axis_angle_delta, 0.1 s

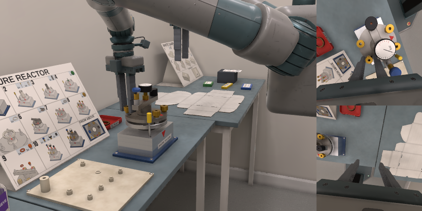R 473 -133 268, 0 0 -100, 0 -100 0, 70. L 536 189 140, -3 -2 -100, -95 31 2, 29. Base. Camera 42 1028 414, 40 -88 -27, -91 -41 -2

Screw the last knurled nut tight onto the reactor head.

right position: 0.0 0.0 0.0; rotation: -1.00 -0.04 -0.03 0.1
left position: 0.0 0.0 0.0; rotation: -0.03 -0.01 -1.00 29.9; gripper: 0.0
base: 0.0 0.0 0.0
